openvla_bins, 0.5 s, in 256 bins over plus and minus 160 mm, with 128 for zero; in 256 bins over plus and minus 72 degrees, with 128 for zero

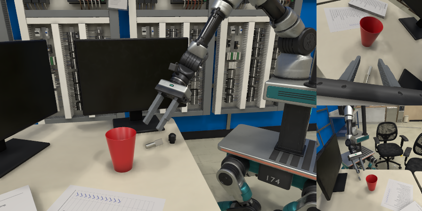R -18 65 801, -51 84 -19, -72 -30 63, 56. Camera 416, -1 -95 -31

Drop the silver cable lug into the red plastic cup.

132 142 143 120 138 131 112
